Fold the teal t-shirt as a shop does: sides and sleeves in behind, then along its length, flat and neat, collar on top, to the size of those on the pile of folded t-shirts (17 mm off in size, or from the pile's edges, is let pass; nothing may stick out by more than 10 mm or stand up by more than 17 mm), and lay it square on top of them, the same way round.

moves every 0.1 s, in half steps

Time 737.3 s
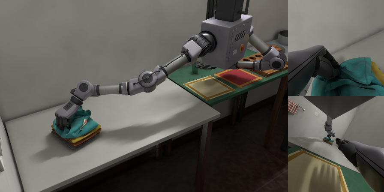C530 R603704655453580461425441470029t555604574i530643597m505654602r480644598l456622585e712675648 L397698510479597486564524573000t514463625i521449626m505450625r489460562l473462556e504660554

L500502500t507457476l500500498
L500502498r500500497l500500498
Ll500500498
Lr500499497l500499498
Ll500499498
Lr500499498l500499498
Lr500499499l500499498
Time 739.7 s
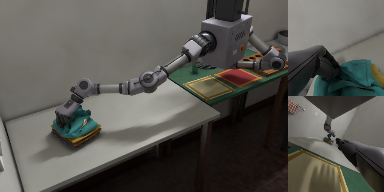C530 R603704655453580461425441470029t555604574i530643597m505654602r480644598l456622585e712675648 L398695511478597487562524574000t514463625i521449626m505450626r488457556l472460551e505659551

L506494504
L504492506500498502500
L506494506500496502500
L509498507
L509496507500498500500
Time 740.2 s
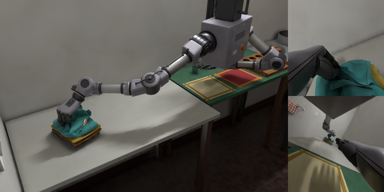C530 R603704655453580461425441470029t555604574i530643597m505654602r480644598l456622585e712675648 L400694512477596487560525576000t514463625i521449626m505450626r488457556l472460551e508659547

L509496507500498502500
L507498510500498502500
L509500507500498500500
L507502508500498500500
L506502506500498500500
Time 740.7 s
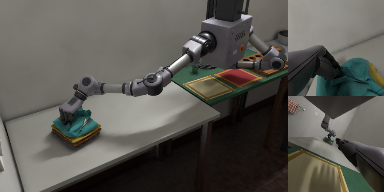C530 R603704655453580461425441470029t555604574i530643597m505654602r480644598l456622585e712675648 L402693514476596486558526577000t514463625i521449626m505450626r488457556l472460551e511657543

L506504506500496500500
L506502506
L504504506
L504504506500498500500
L504504504
